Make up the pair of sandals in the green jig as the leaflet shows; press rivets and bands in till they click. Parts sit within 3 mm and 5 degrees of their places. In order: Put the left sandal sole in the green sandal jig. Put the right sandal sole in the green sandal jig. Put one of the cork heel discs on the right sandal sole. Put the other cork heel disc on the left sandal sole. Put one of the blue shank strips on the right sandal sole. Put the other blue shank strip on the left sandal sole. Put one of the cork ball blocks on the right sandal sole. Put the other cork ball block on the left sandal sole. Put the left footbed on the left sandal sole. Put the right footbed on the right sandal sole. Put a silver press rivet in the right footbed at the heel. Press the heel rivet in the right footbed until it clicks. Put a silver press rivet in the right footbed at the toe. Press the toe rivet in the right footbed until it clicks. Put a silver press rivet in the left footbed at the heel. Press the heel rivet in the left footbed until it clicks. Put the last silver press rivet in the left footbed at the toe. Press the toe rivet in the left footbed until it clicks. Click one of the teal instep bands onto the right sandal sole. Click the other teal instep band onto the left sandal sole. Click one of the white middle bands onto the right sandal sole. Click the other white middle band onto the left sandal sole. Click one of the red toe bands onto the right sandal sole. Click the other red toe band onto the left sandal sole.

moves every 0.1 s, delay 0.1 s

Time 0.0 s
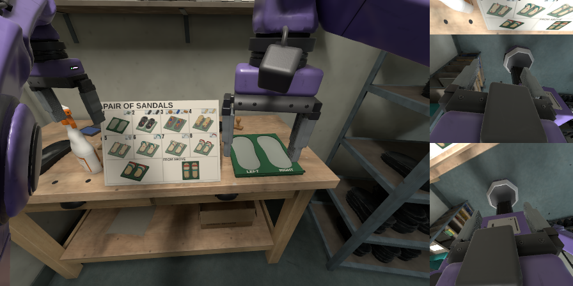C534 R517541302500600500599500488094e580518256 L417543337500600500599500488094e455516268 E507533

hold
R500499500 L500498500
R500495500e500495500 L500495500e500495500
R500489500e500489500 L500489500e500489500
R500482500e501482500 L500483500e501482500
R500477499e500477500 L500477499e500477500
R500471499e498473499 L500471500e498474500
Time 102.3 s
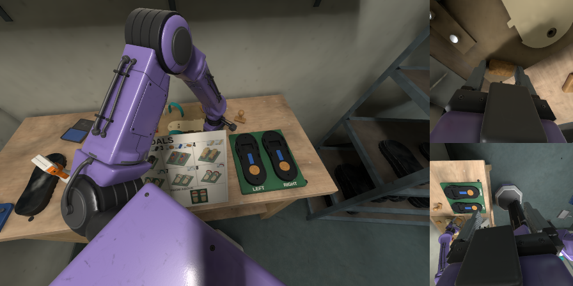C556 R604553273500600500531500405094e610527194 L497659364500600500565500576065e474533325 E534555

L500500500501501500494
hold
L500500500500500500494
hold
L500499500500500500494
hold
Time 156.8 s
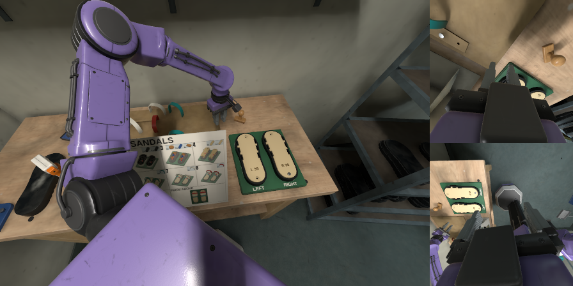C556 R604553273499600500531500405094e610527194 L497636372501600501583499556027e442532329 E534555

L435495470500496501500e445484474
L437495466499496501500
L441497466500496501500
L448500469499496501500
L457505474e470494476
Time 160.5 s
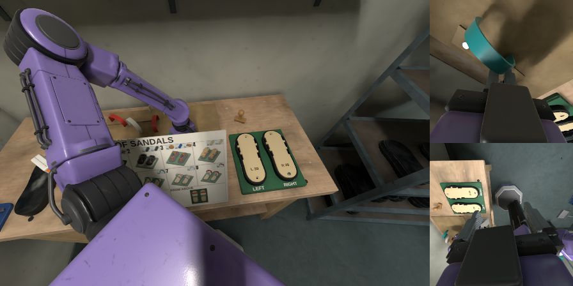C556 R604553273500600500531500405094e610527194 L464657355500600500579500562012e423535325 E534555

L500500500500500500496
hold
L500500500500500500496
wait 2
L500491500
L503481500
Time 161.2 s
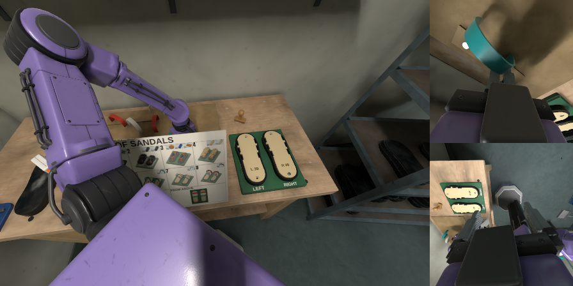C556 R604553273500600500531500405094e610527194 L464657355500600500579500562012e423535325 E534555

L515471502500499500500e500487491
L530469503500497500500e511487496
L547476506500495500500e527492506
L558486508500494500500e541496513
L565493508500494500500e549501517
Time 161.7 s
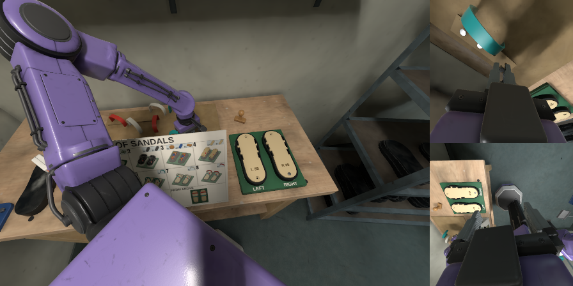C556 R604553273500600500531500405094e610527194 L475647357500600501576499565012e430531325 E534555

L567496508500494500500
L567496508500493499500
L567496507500493499500
L567496507500493499500e550511507
L567497507500493499500e549514506
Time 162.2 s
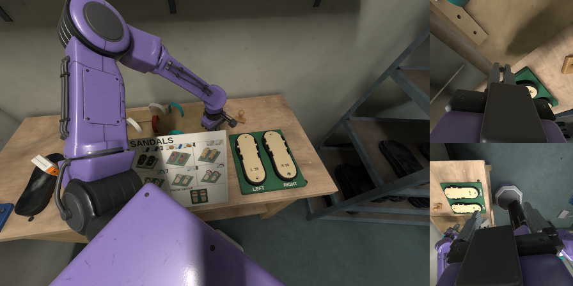C556 R604553273500600500531500405094e610527194 L502645360499600500570500572012e452533330 E534555

L567497508500493499500
L567496509500493499500
L567496509500493499500
L567496508501494499500
L566496508501494499500e548528495
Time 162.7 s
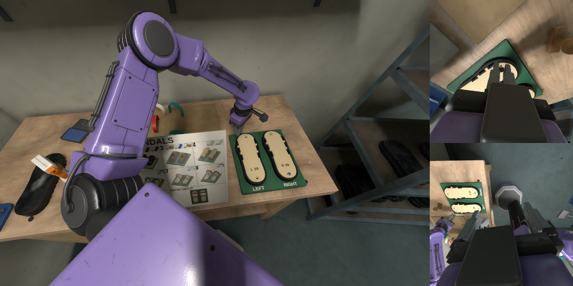C556 R604553273500600500531500405094e610527194 L529643364499600500562501578012e472540330 E534555

L566496508501494499500e546532493
L565496509501493499500
L562497509501493500500
L553501508501494500500
L543506506
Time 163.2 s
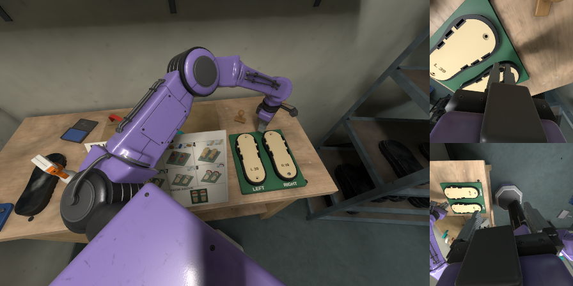C556 R604553273500600500531500405094e610527194 L556642367499600500555500584012e493556326 E534555

L526511504501497499500
L513514503
L503511502
hold
hold
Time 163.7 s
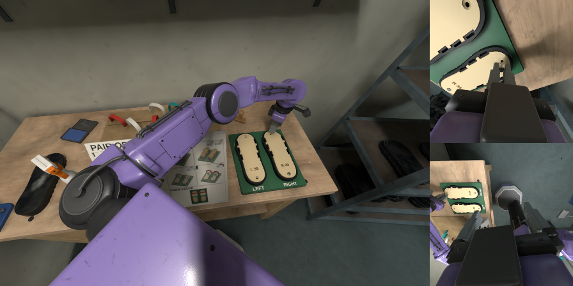C556 R604553273500600500531500405094e610527194 L565646368500600500552500586012e499566323 E534555

hold
hold
hold
hold
hold
hold
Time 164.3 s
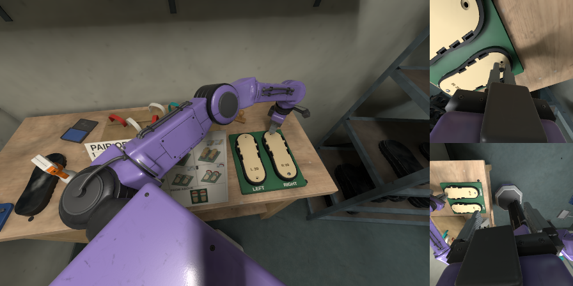C556 R604553273500600500531500405094e610527194 L565646369500600501552499585012e499566323 E534555

L500506501499500500500
L500511502
L500514501
L499513501
L499511500
L500510500
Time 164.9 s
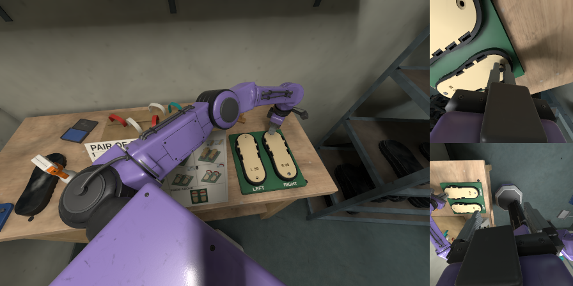C556 R604553273500600500531500405094e610527194 L565650369500600500552500586012e500571322 E534555

hold
L500504500
hold
hold
hold
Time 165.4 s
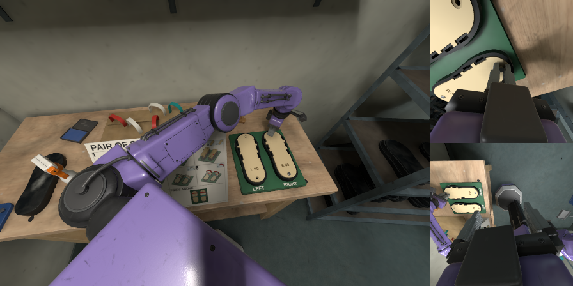C556 R604553273500600500531500405094e610527194 L565653369500600500552500585012e500572322 E534555

hold
L500499500500500500510
L500499500500500500509
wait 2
L500498500
L500495500
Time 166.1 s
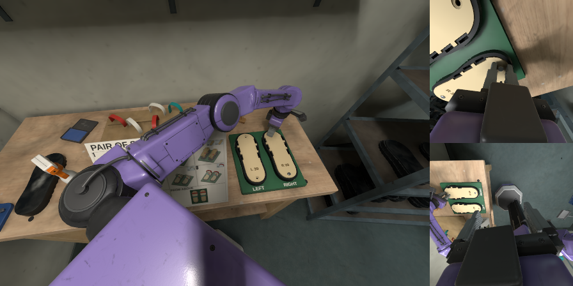C556 R604553273500600500531500405094e610527194 L565652369500600500552500585021e500572322 E534555

L500494499500500500494
L500495499
L500498499500500500495
hold
L500500501500500500497
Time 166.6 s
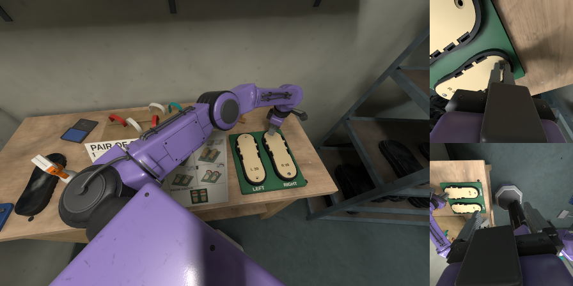C556 R604553273500600500531500405094e610527194 L565651369500600500552500586010e500571323 E534555

hold
L500500500500500500497
hold
L500502499
L500506500
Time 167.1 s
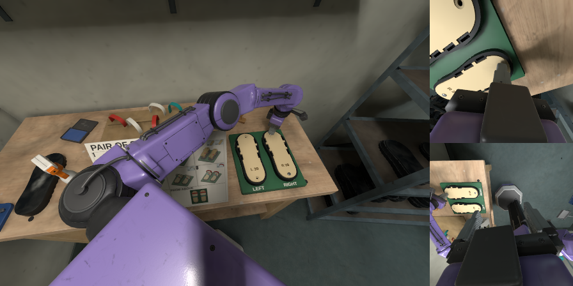C556 R604553273500600500531500405094e610527194 L565651369500600500552500586000e500571322 E534555

L500511500
L500514500
L500515500
L500518500
L500519500
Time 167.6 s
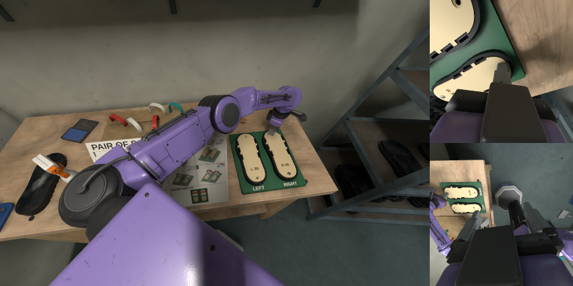C555 R604553273500600500531501405094e610528195 L566653370501600501552499586000e501574323 E534555

hold
L500516500
L500511500
L500507500
L500503500
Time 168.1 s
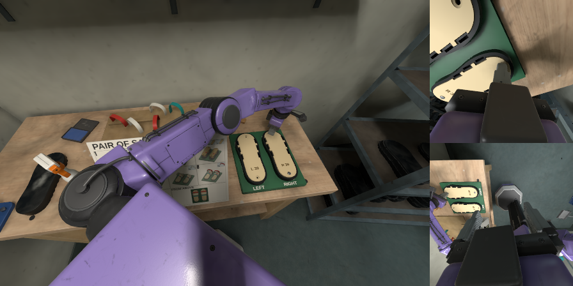C555 R604553273500600500531501405094e610528195 L566653370500600501552499586000e501573323 E534555

L500502500
hold
hold
hold
L499492500
L496483500500499500500
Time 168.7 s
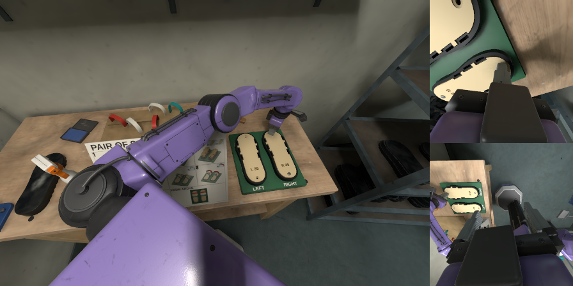C556 R604553273500600500531500405094e610527194 L565652369500600500552500585000e500572322 E534555

L484474499500494500500e480459513
L467472496500489500521
L450477493500483500500
L440484491499479500500
L435491490499477500500
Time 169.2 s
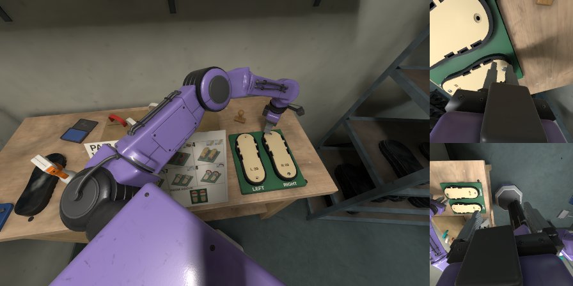C556 R604553273499600500531500405094e609527194 L554643368500600501541499591021e488550327 E534555

L434494490499476500500
L434494489499477500500e465453492
L433494490499477501500e475455483
L432494490499476501500e482457477
L432494491500476501500e486462474
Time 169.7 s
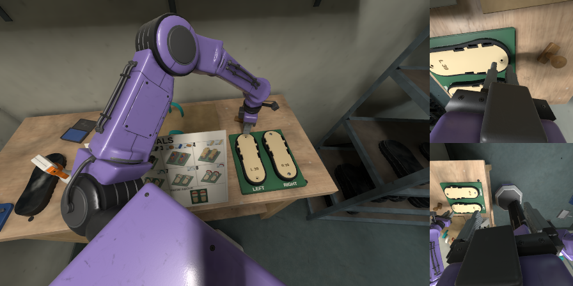C556 R604553273499600500531500405094e610527194 L528641363501600500509500600021e474531323 E534555

L433493491500476501500e484466476
L433493492500476501500e481471479
L433493492500476500500e482474480
L433494492500476500500
L433494491500476501500
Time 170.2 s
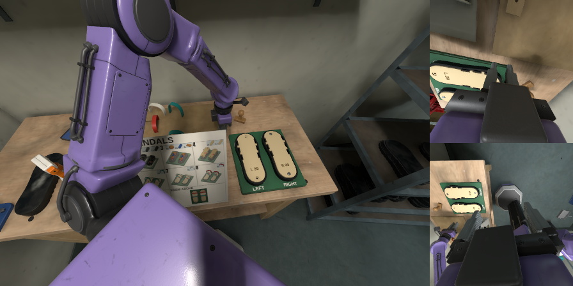C556 R604553273499600500531500405094e610527194 L503638359501600500478500598021e468520316 E534555

L434494491499476501500e481483483
L434494491499477501500e481485484
L434494491500477501500e484487484
L435494492500477501500e485488485
L438495492500478501500e485490488
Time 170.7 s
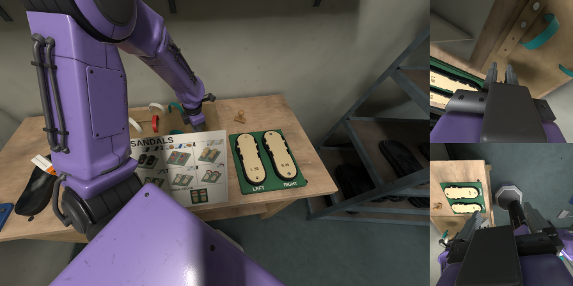C556 R604553273499600500531500405094e610527194 L473635355501600500444500583021e458511307 E534555

L446499493500481500500e489495493
L457504494500485500500e494499499
L473510497500490501500e499504506
L486513499e501506510
L495511500e502505509
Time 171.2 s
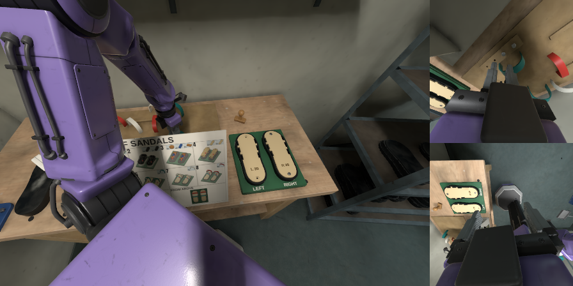C556 R604553273500600500531500405094e610527194 L454636352501600500426501567021e455511307 E534555

Le502503505
hold
hold
hold
hold
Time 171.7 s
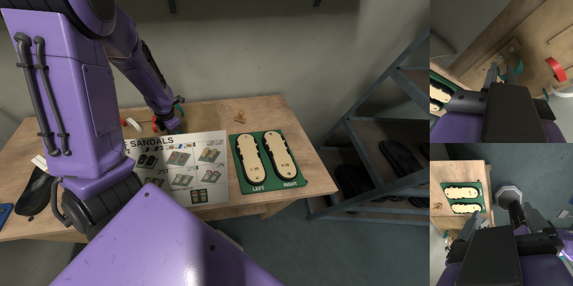C556 R604553273500600500531500405094e610527194 L453638352500600500426500567021e455512308 E534555

hold
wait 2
L500489500
L500477500
L500459500e510483467
L500448500500501500500e519482458
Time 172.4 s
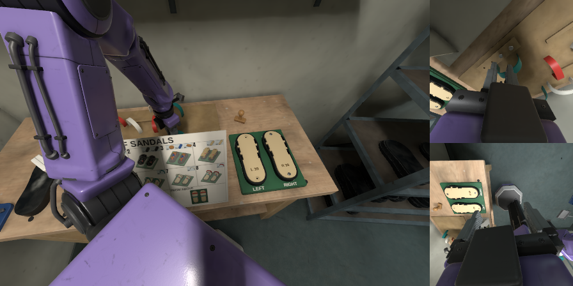C556 R604553273500600500531500405094e610527194 L453633352500600500426500567021e456509303 E534555

L501447500500504500500e522485458
L501455500500509500500e519490466
L501471500499515500500e515495479
L500486501499520500500e508498491
L500496501499523500500e500499498
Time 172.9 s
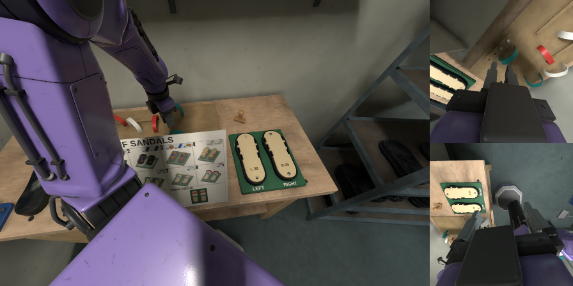C556 R604553273500600500531500405094e609527194 L453616352500600500436500577021e463505291 E534555

L500499501500524500506e497499500
L500499501500525499500e498500500
L500499500500525500500e502501500
L501500500500525500500
L501500500500524500500
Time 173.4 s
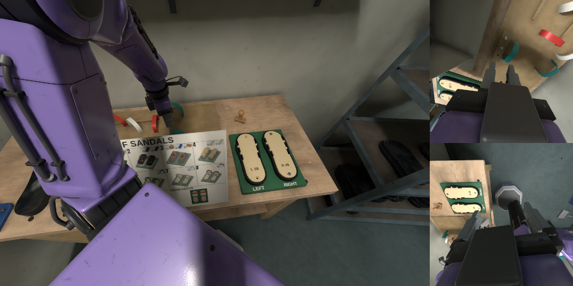C556 R604553273500600500531500405094e610527194 L454615352500600500464500593027e463504291 E534555

L501500501500524500500e499500501
L500500501500524500500
L500500500500525500500e500500501
L501500500500525500500e499500500
L501499500500525500500e501500500
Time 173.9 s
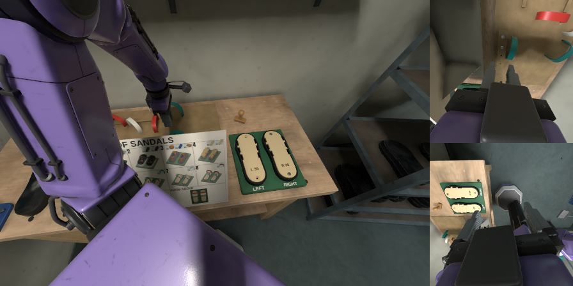C556 R604553273500600500531500405094e610527194 L454615353500600500502500600027e462504291 E534555

L500500500500524500500
L500500501500524500500
L500500501500524500500e495500501
L500500500500524500500e499500500
L500500500500524500500
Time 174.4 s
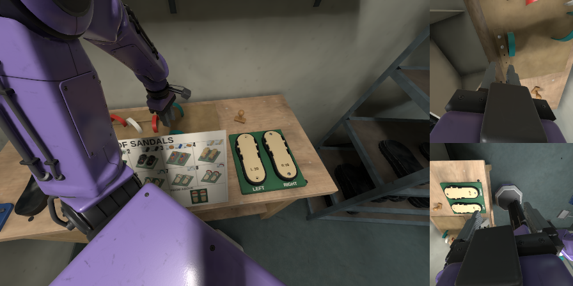C556 R604553273500600500531500405094e610527194 L454615353500600500537500593027e461504291 E534555

L501500500500524500500e496500501
L501500500500525500500e499500501
L500500500500525500500
L500500500500525500500
L500500500500524500500e498500501
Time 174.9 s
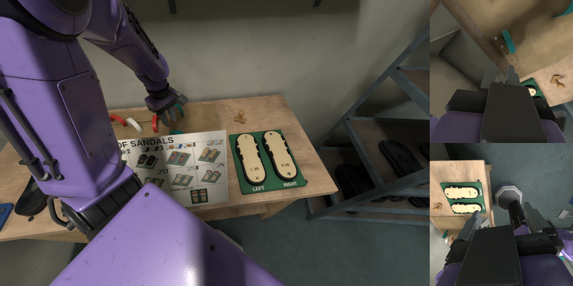C556 R604553273500600500531500405094e610527194 L454616353500600500567500574027e459504291 E534555

L500500501500524500500
L500500501500524500500
L501500501500524500500e494500501
L501500500500524500500e499501500
L501500500500525500500
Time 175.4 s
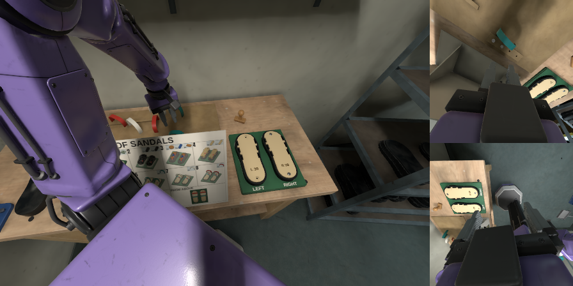C556 R604553273500600500531500405094e610527194 L454616353500600500588500547027e457504291 E534555

L500500500500525500500
L501500500500525500500e493500501
L500501501500524500500e499500501
L500502501500524500500
L500507501500521500500
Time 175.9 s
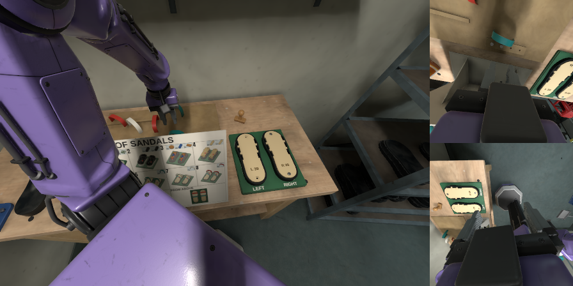C556 R604553273500600500531500405094e610527194 L455616353500600500599500513027e456504292 E534555

L501513500500518500500
L500527500500511500500
L500539500
L500547500
L500546500
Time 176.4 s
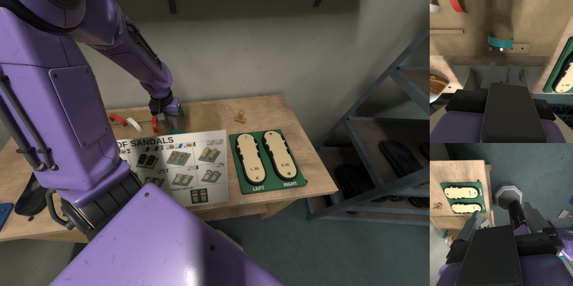C556 R604553273500600500531500405094e610527194 L455625354500600500600500496027e454506298 E534555

L500538500
L500527499
L500515499
hold
hold
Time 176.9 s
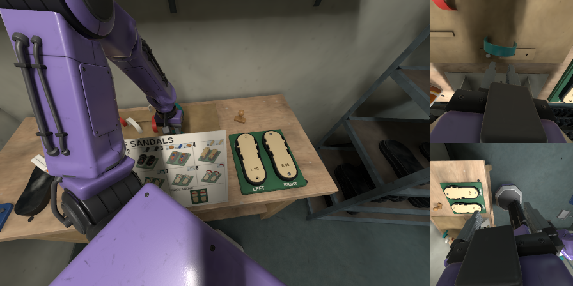C556 R604553273500600500531500405094e610527194 L455638353500600500600500497027e454512309 E534555

hold
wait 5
L499508500
L499518500
L499530500
L500537500
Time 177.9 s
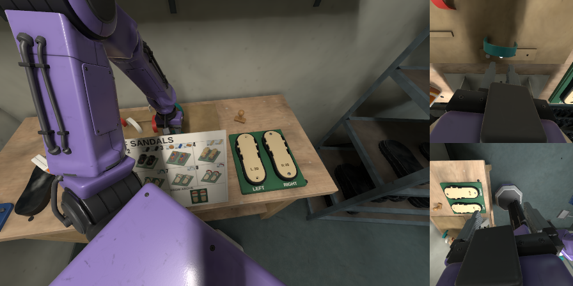C556 R604553273500600500531500405094e610527194 L455642353500600500600500496027e454515313 E534555

L500537500
L500532500
L500524500
L499518499
hold
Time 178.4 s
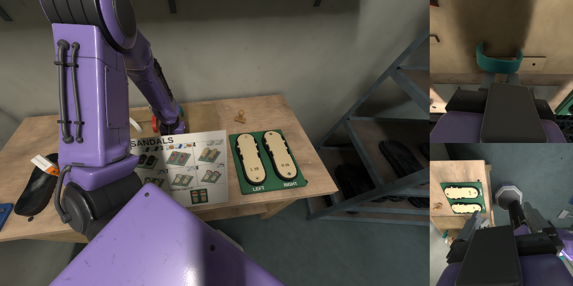C556 R604553273500600500531500405094e610527194 L454655353500600500600500497027e455523322 E534555

L500505500
hold
hold
hold
L500500500500500500494
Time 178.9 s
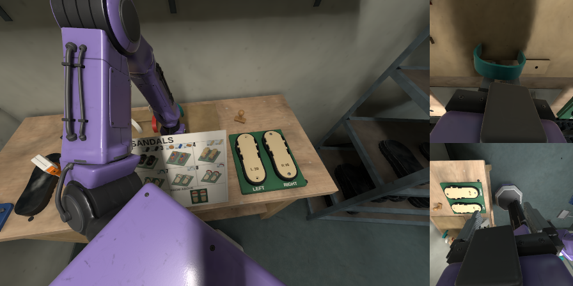C556 R604553273500600500531500405094e610527194 L454657353500600500600500497027e454524323 E534555

hold
L500500500500500500494
hold
L500499500500500500495
hold
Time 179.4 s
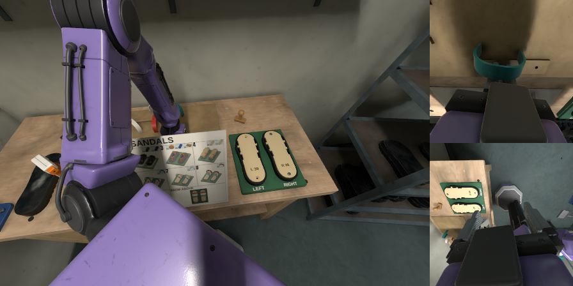C556 R604553273500600500531500405094e610527194 L455657353500600500600500497012e454524323 E534555

L500499500500500500496
hold
L500500500500500500496
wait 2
L500490500
L500478500
L500460500
L500447499
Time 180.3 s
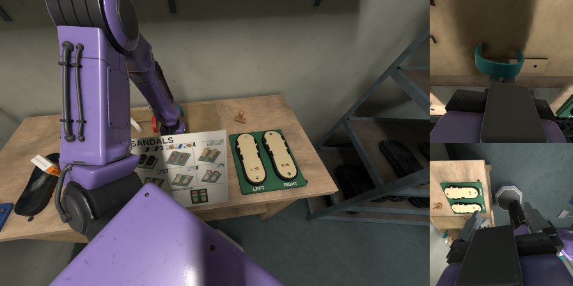C556 R604553273500600500531500405094e610527194 L455653353500600500600500497012e454520318 E534555

L500437499
L500433499
L499431500
L501431500499501500500
L507432500499503500500e509481450
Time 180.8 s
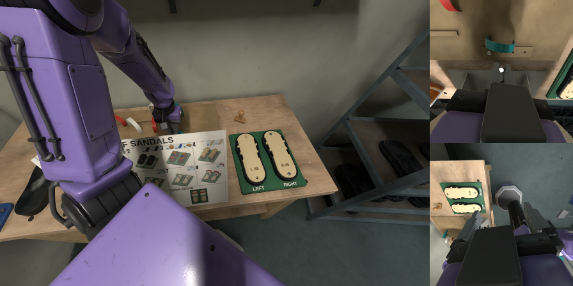C556 R604553273500600500531500405094e610527194 L455630354500600501600500497012e454508302 E534555

L517436500499505500500e526487454
L534448501500509500500e537494464
L551464501500514500500
L564482502499517500500
L569495502499519500500
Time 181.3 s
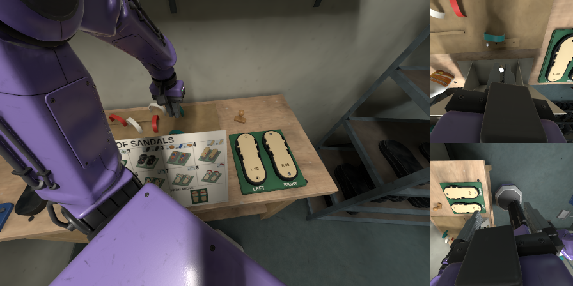C556 R604553273500600500531500405094e610527194 L463605354500600501599500488012e463503285 E534555

L570503501499520500500
L570507498500520499500
L570507491500521499500
L569507485500521499500
L567507476500522499500
